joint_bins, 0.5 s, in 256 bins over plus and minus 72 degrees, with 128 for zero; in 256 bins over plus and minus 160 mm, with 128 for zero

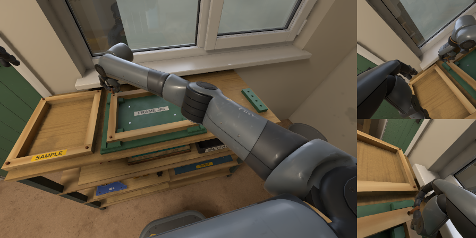R joints 80 3 -56 42 64 -53 5, 720 157 59, 3 4 -100, 70 71 5, 0, tips 17 35 107, 25 55 108, 6 45 63, -14 42 56. L joints 35 82 4 123 81 -96 41, 511 327 305, 0 0 -100, -100 0 0, 96, tips 17 13 122, 29 -106 123, 6 -107 125, -18 -107 121. Torso joints 498. Base. Head -14 50. Camera 125 -19 488, 62 -15 -77, -24 -97 0

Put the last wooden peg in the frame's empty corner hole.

126 129 128 130 127 129 129 0 128 128 128 128 128 128 128 128 128 128 128 128 128 128 128 128 128 128 128 255 128 128 128 128 128 128 128 128 128 128 128 128 128 128 128 128 128 128
